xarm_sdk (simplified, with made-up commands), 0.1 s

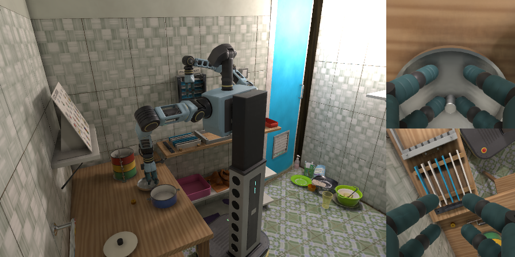R 404 -19 450, -1 0 -100, -80 60 1, 22, tips 19 -19 131, 19 19 131, -19 19 131, -19 -19 131. L 254 434 38, 0 0 -100, -96 29 0, 24, tips 19 20 131, 19 -20 131, -19 -12 129, -19 12 129. Base. Camera -806 987 817, 71 -60 -37, -66 -75 -5
right.set_servo_cartesian([403.9, -19.2, 450.2, 179.7, -0.1, -126.5])
right.set_gripper_position(170)
right.move_thumb(18.5, -19.1, 130.7)
right.move_index(18.6, 19.4, 131.3)
right.move_middle(-18.6, 19.1, 130.8)
right.move_ring(-18.6, -19.1, 131.0)
left.set_servo_cartesian([254.1, 433.7, 38.4, 180.0, -0.1, -107.0])
left.set_gripper_position(182)
left.move_thumb(18.7, 20.0, 130.8)
left.move_index(18.6, -20.1, 131.1)
left.move_middle(-18.6, -12.2, 129.1)
left.move_ring(-18.6, 12.1, 128.9)
base.move(0.0, 0.0, 0.0)

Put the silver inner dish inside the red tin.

right.set_servo_cartesian([403.8, -19.5, 450.3, 179.7, -0.1, -126.5])
right.move_thumb(18.5, -19.9, 130.8)
right.move_middle(-18.6, 18.5, 130.8)
right.move_ring(-18.6, -19.5, 131.0)
left.set_servo_cartesian([286.2, 409.4, 85.8, 179.9, -0.1, -108.8])
left.move_thumb(18.7, 20.2, 130.7)
left.move_index(18.6, -20.0, 130.6)
left.move_middle(-18.6, 3.6, 121.3)
left.move_ring(-18.6, -3.7, 121.1)
